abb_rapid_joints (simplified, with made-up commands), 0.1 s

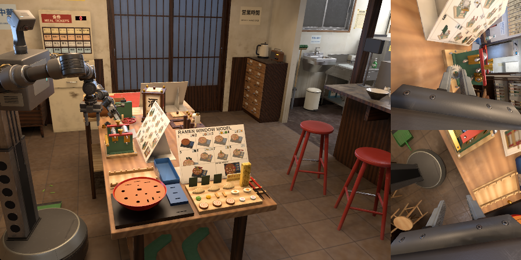R joints 107 17 -110 121 -68 7 102, 430 -120 282, -1 1 -100, 100 0 -1, 49. L joints 48 68 -99 91 9 26 -66, 491 348 113, 49 -75 -44, -23 -60 77, 20. Torso joints 862. Base. Camera 886 -1792 941, 6 92 -38, 100 -5 4
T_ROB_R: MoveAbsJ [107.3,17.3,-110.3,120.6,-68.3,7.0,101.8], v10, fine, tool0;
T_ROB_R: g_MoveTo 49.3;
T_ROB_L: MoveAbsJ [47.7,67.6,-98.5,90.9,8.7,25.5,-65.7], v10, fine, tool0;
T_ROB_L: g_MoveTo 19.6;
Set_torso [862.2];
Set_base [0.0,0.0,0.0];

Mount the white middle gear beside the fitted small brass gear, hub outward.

T_ROB_R: MoveAbsJ [107.3,17.3,-110.3,120.6,-68.3,7.1,101.8], v10, fine, tool0;
T_ROB_L: MoveAbsJ [35.7,61.5,-92.3,85.1,27.3,37.9,-48.8], v500, fine, tool0;
T_ROB_L: g_MoveTo 0.5;
Set_base [-0.1,0.0,0.0];
